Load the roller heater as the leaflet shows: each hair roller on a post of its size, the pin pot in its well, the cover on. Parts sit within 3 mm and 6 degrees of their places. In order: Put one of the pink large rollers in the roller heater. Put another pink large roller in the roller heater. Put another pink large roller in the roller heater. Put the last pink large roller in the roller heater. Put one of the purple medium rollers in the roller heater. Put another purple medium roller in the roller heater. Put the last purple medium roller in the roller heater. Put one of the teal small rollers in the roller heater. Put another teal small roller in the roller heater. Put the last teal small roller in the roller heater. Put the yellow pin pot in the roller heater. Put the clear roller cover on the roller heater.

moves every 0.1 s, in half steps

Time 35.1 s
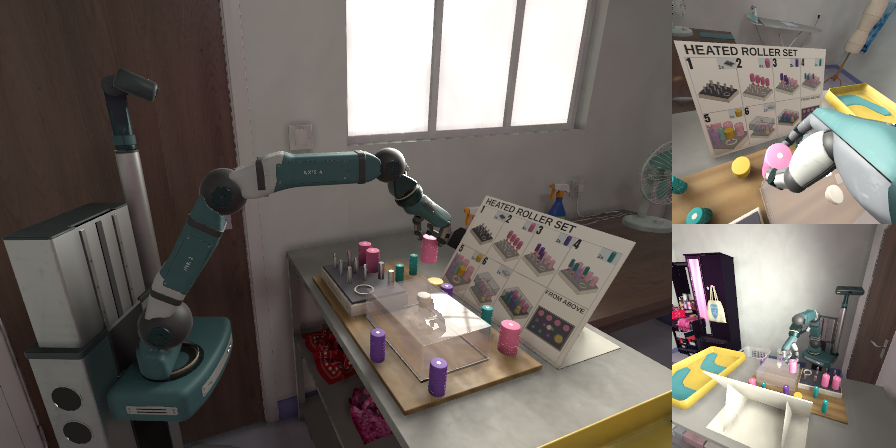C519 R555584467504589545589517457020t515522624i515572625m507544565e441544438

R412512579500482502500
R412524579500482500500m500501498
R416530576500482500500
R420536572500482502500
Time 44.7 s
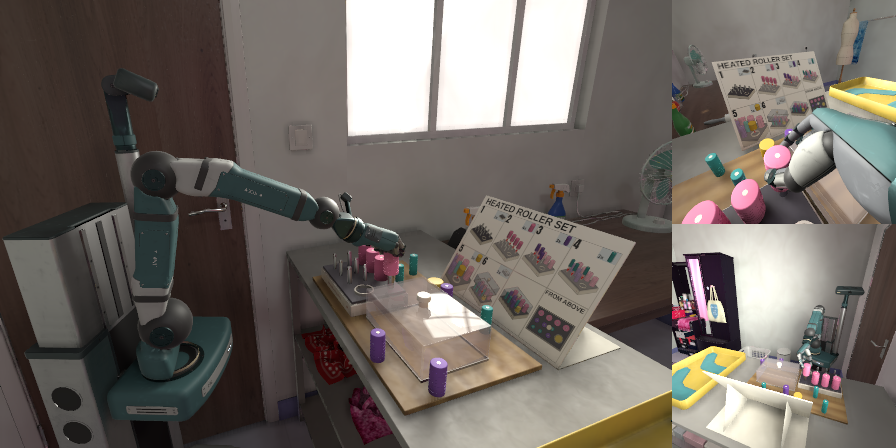C519 R535597476533572561588500453021t515522624i515571625m506545563e410534434

hold
hold
R500516500
R502532498
R502544498
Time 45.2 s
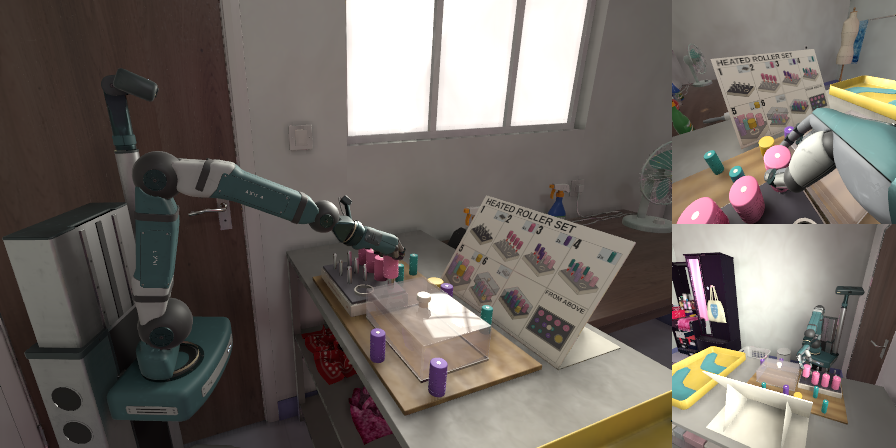C519 R535600476533572561588500453021t515522624i515571625m506545563e411534434

R502546498t500509498i501490498
R500536500t500503500i500497500
R500522500t500499500i500501500
R500510500t500497500i500503500
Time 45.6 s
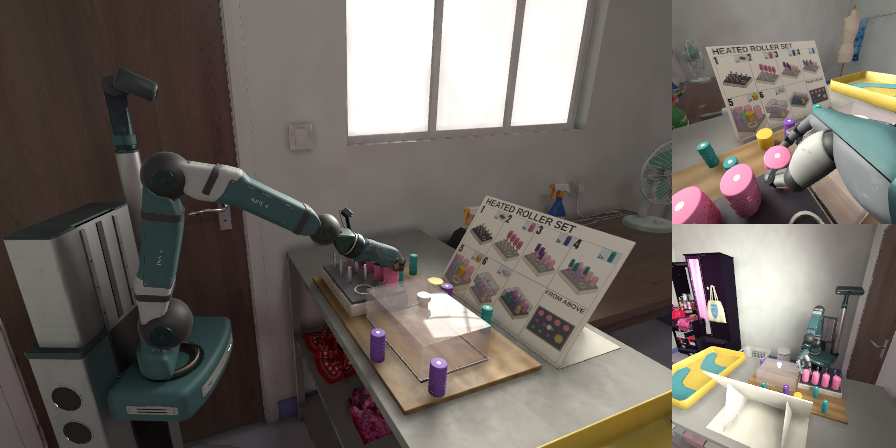C519 R535608476533572561588500453023t515520625i515572626m506545563e414535435

Rt500496500i500504500
hold
Rm500500501
R500494498t500501500i500499500m500499505
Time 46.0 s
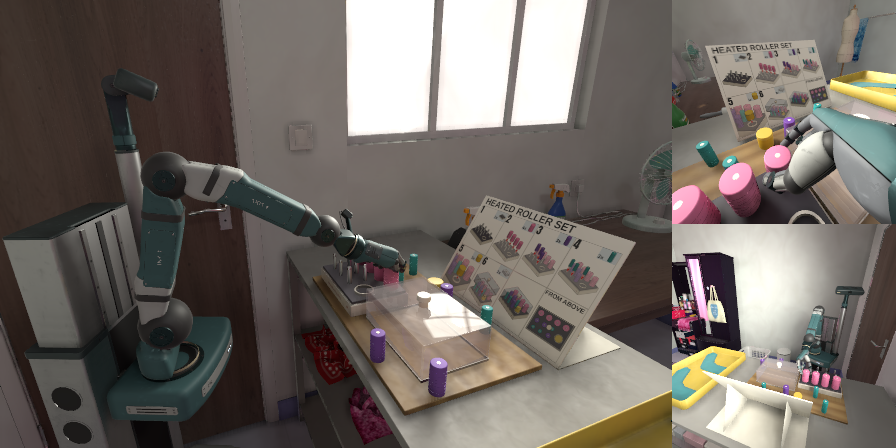C519 R535608476533572561588500453028t515517624i515576626m506545564e414535435

R504472498i500499500m500500506
R510450497500500502500m500500506
R526444493496502506500m500500506
R545454488495502510500m500499505
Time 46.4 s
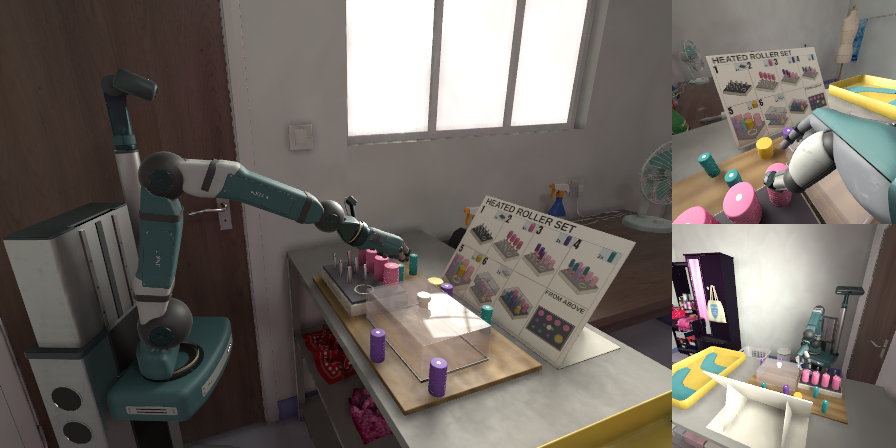C519 R537600475532573560588501452026t515518624i515575626m506544571e413535435

R569480480493504514500
R587504476491504518500
R595526473491504520500
R595538473491504518500
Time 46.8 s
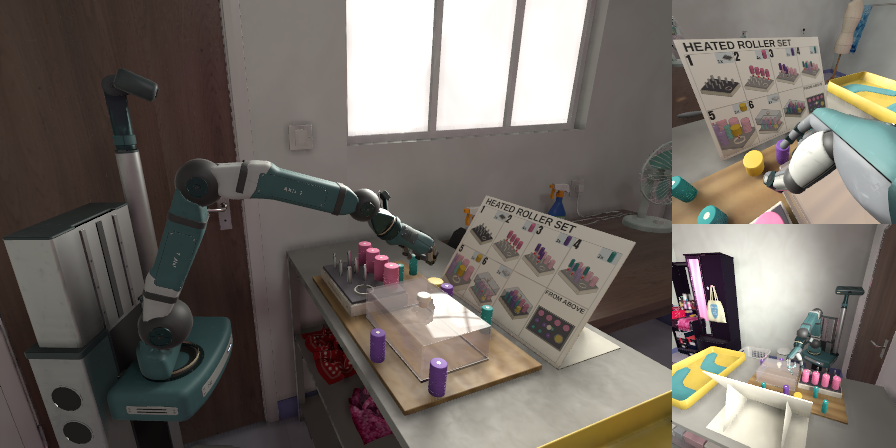C519 R555601470522581554586510450026t515518624i515575626m506543574e429539437

R589546473493502516500
R581548474493502516500
R559544481495502512500
R535534488
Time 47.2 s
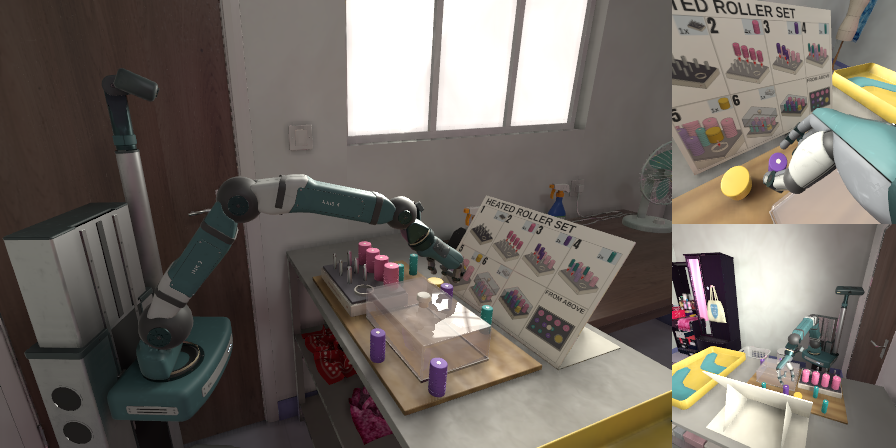C519 R569610466514585551584517448026t515518624i515575626m506543574e448549439

R516518493
R504506496500500500500
hold
hold
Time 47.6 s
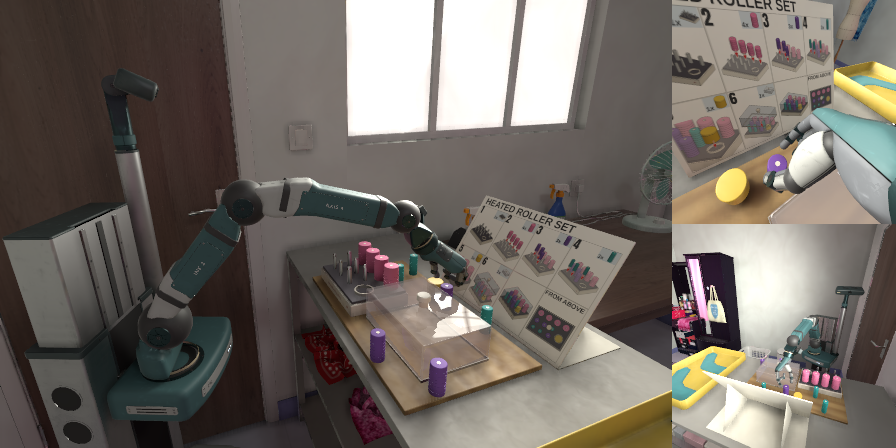C519 R570612465514585550584517448026t515518624i515575626m506543574e451551439

R500518498t500501500i500498500
R500536498t500506500i500494500
R500538498t500511500
R500526500t500507500i500494500
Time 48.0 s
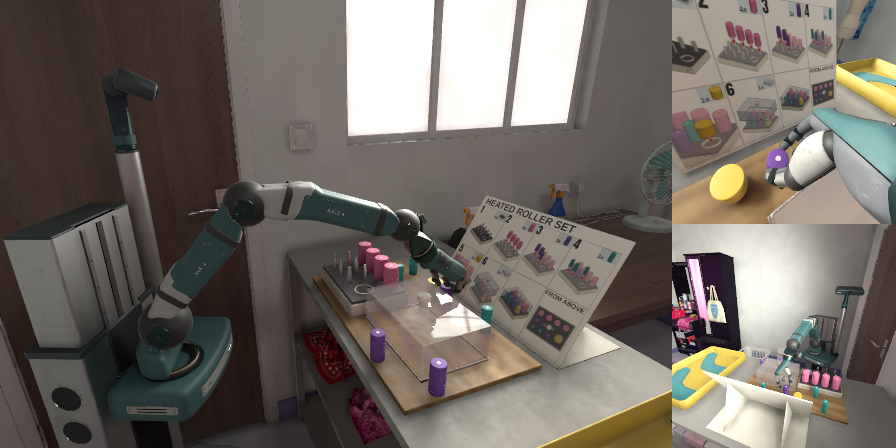C519 R570618465514585550584517448017t515525625i515570626m506543574e451551439

Rt500504500i500494500
Rt500501499i500496499
R500502498t500507498i501492498m500500498
Rt501513497i502488497m500500497
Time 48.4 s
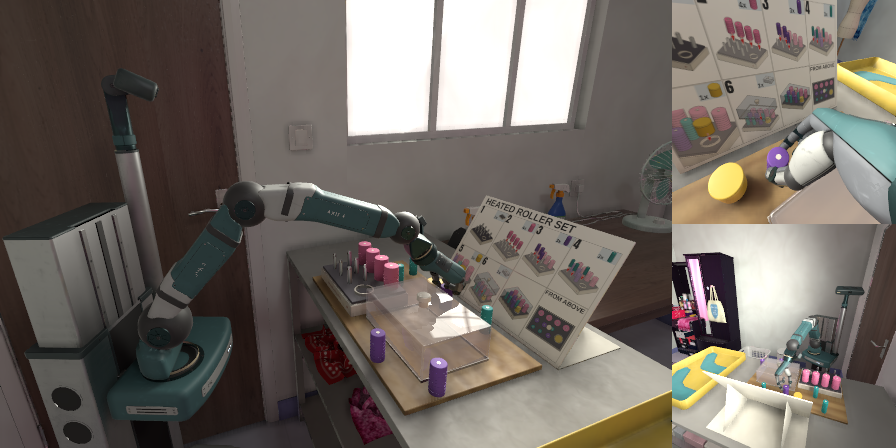C519 R570619465514585550584517448015t515525624i515567625m506543573e452552439

Rt501514497i502488497m500500497
Rt501514497m500500497
R500484502i501488497m500500497
R496454502m500500497
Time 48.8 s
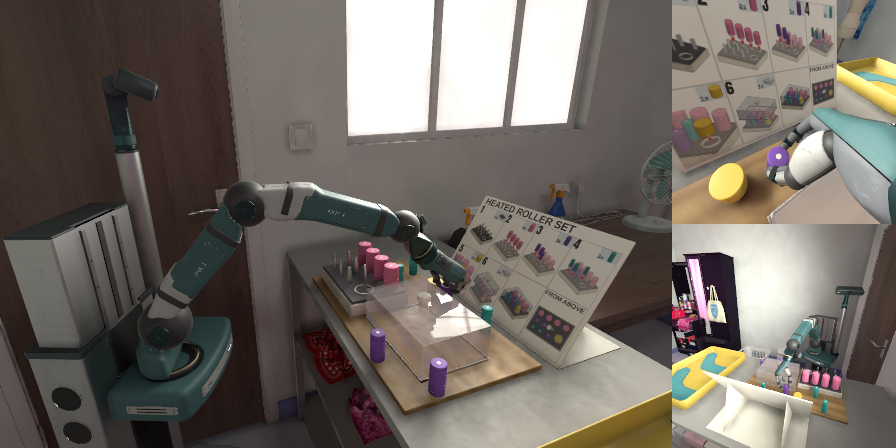C519 R570617465514585550584517448014t515526624i515567625m507543569e451551439

R488420509500498500500m500500497
R477398517500496500500
R463394528500494500500m500500497
R450400539500492500500
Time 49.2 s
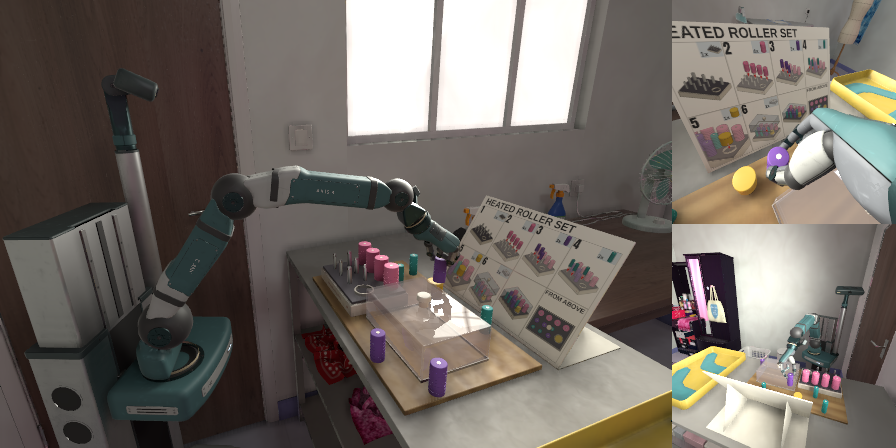C519 R566600468513585551585517450014t515526624i515567625m507543566e446547439

R438410547500490500500
R429422554500488500500m500501498
R421434562500486502500
R415444566500484502500
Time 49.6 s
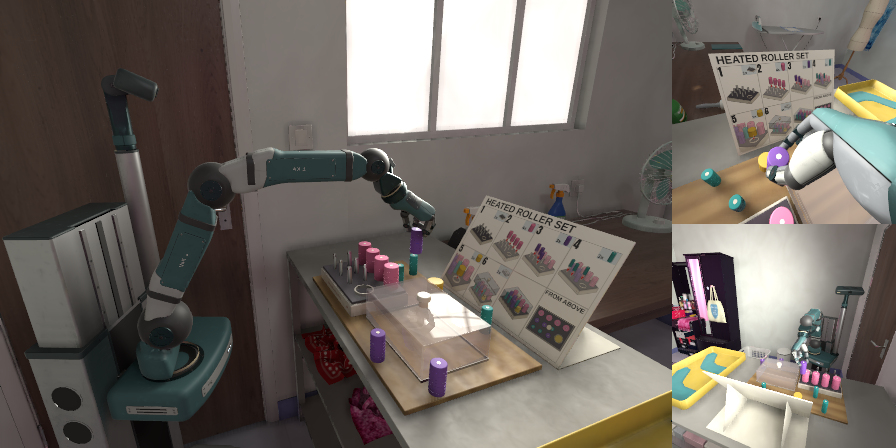C519 R550582480508585552589517458015t515526624i515567625m507544564e434541440

R413458569500484502500
R410470573500482500500
R406482575500480500500
R404494575500480500500
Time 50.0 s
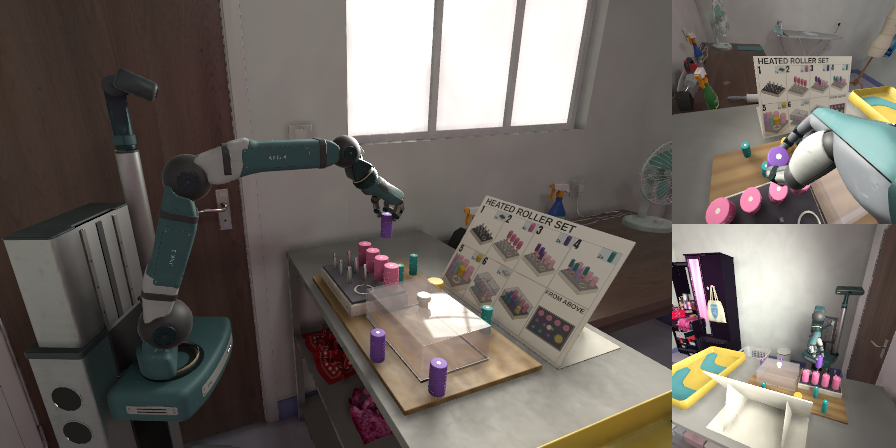C519 R531576494502585552594517470015t515526624i515567625m507544563e422537440

R406508575500480502500
R408524575500478502500
R415546568500480502500
R427566558500482500500
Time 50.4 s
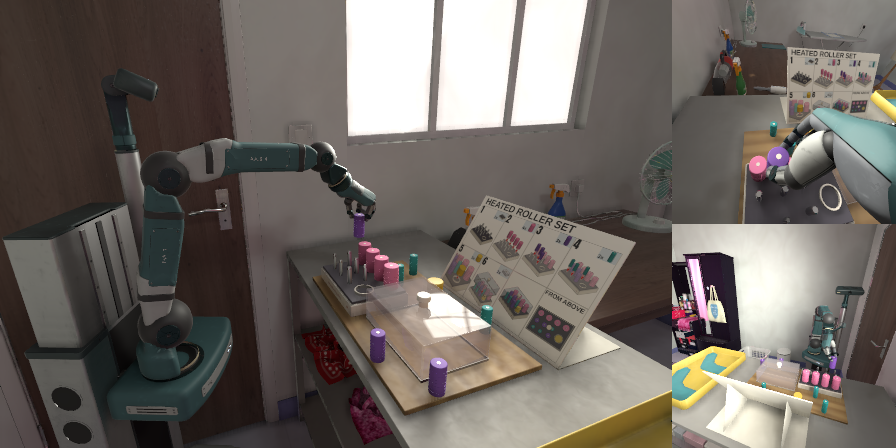C519 R516581506495585552597517481015t515526624i515567625m507544563e412535438

R448574543500488500500
R471566526500494502500
R487546511500498502500
hold
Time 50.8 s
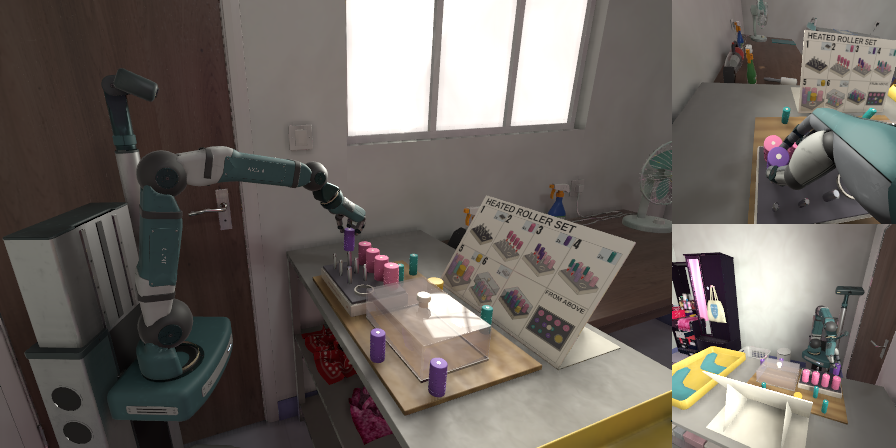C519 R508595512491585551598518487015t515526624i515567625m507544563e410535438

R498504502
hold
hold
R500500500500498498500
R500502502500494494500
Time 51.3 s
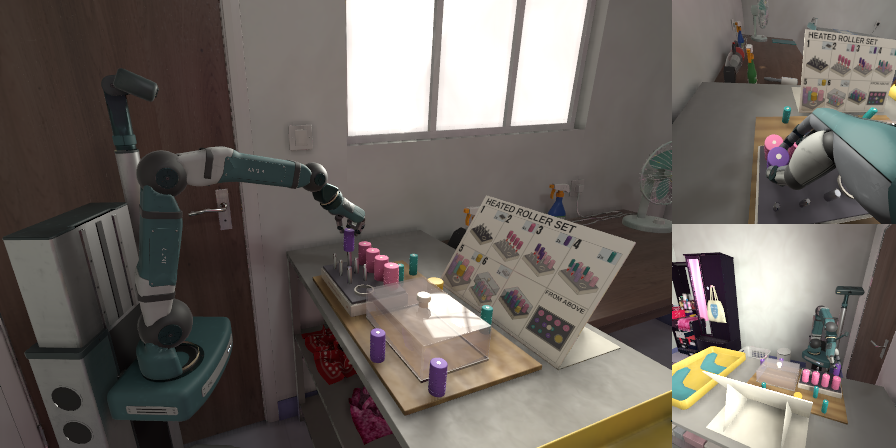C519 R508595512491585551598517488015t515526624i515567625m507544563e410535438

R500506502500494492500
R500510500500496496500
R500512500
R500510500
